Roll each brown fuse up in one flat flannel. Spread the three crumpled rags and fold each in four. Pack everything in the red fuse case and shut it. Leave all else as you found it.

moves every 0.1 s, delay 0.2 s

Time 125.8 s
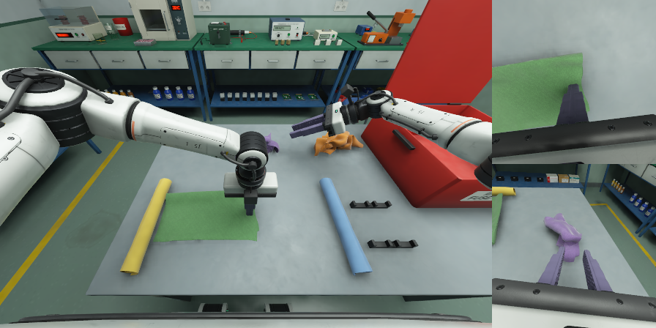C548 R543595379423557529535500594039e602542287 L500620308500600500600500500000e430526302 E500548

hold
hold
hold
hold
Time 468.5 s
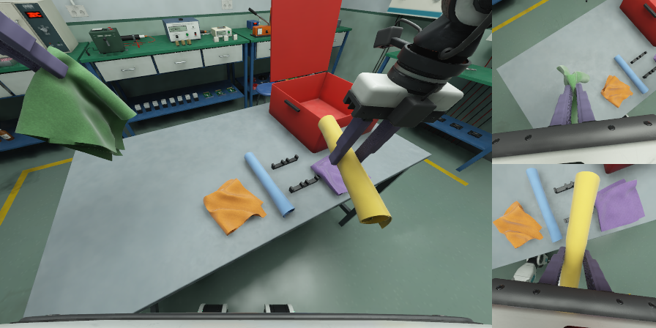C548 R552564311493599507600507499038e618505264 L421521322510590543600491495010e370507254 E500548

B500500498
B500500496
B500500494
B500500491
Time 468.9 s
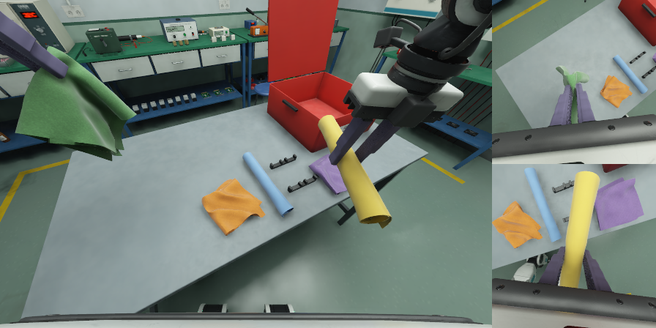C548 R552564311493599507600507499038e618505263 L421521322510590543599491495010e370507254 E500548

B500500489
B500500487
B500500485
B500500484
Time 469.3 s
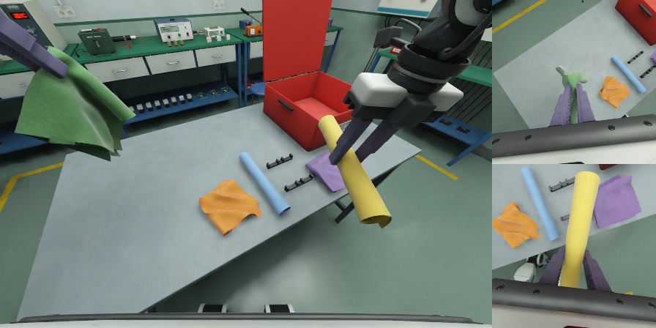C548 R552564311493599507600507499038e618505263 L421521322510590543599491495010e370507255 E500548

B500500484
B500500484
B500500484
B500500485
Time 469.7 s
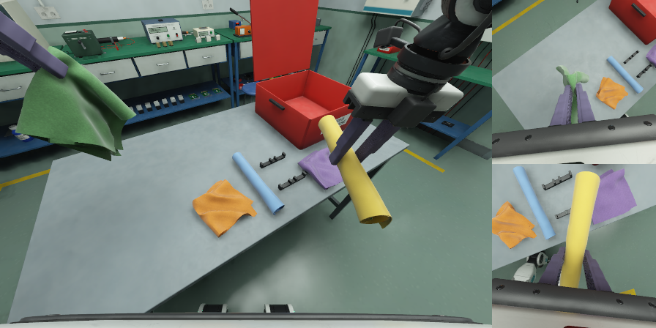C548 R552564311493599507600507499038e619505263 L421521322510590543600491495010e370507255 E500548

B500500486
B500500487
B500500489
B500500491
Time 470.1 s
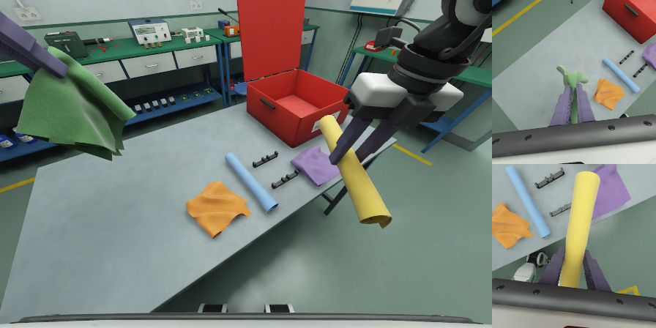C548 R552564311493599507600507499038e618505263 L421521322510590543600491495010e370507255 E500548

B500500494
B500500496
hold
B500500498
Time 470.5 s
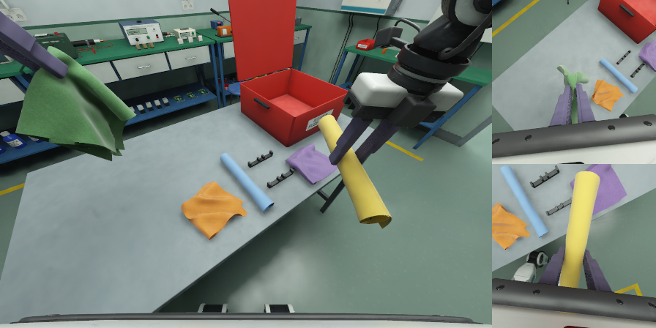C548 R552564311493599507600507499038e618505264 L421521322510590543600491495010e370507254 E500548

B500500496
B500500493
B500500491
B500500489
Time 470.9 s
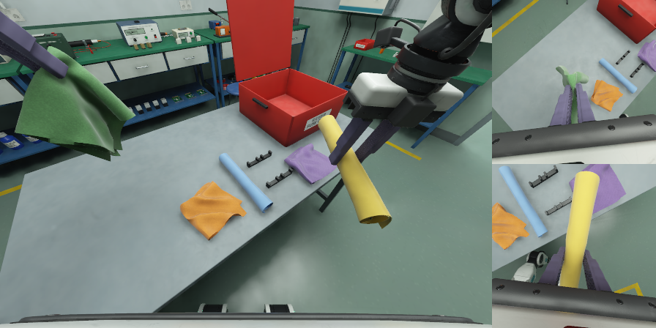C548 R552564311493599507600507499038e618505263 L421521322510590543599491495010e370507254 E500548

B500500487
B500500485
B500500484
B500500484
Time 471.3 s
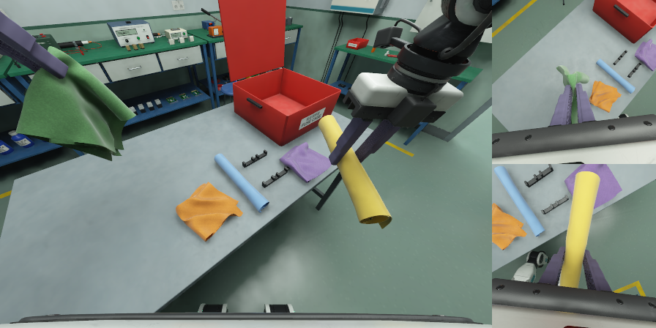C548 R552564311493599507600507499038e619505263 L421521322510590543599491495010e370507255 E500548

B500500484
B500500484
B500500484
B500500486
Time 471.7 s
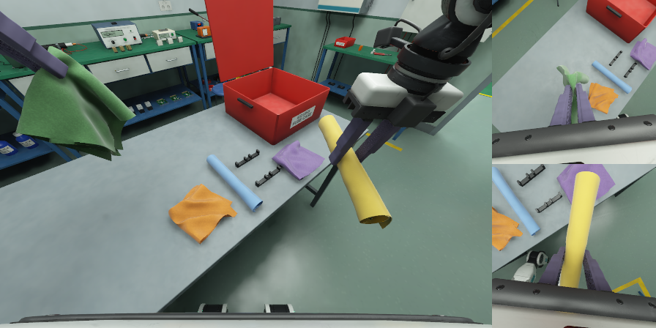C548 R552564311493599507600507499038e619505263 L421521322510590543600491495010e370507255 E500548

B500500488
B500500489
B500500491
B500500494
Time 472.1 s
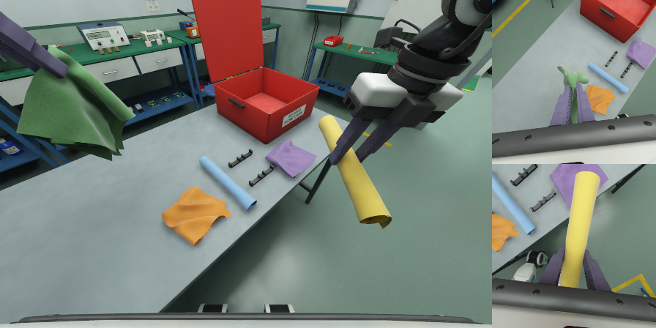C548 R552564311493599507600507499038e618505263 L421521322510590543600491495010e370507255 E500548

B500500497
hold
B500500498
B500500495
